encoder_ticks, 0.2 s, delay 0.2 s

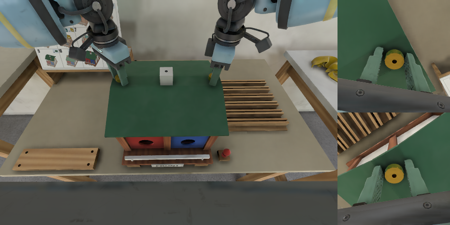R joints 148 24 -127 93 -59 69 160, 530 -147 1004, 0 -1 -100, -96 29 -1, 35. L joints 126 33 -96 94 -81 90 -162, 527 156 1003, 0 1 -100, 68 74 1, 35. Torso joints 420. Base. Head 0 56. Camera 178 -1 1316, 57 0 -82, 0 -100 0
3733,2316,598,3103,1372,2834,3874,35,3487,2422,959,3118,1126,3073,206,35,420,0,0,2048,2047,2680

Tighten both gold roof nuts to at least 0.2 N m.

3697,2335,655,3101,1327,2868,3482,35,3500,2417,940,3114,1141,3063,604,35,421,0,0,2048,2047,2680
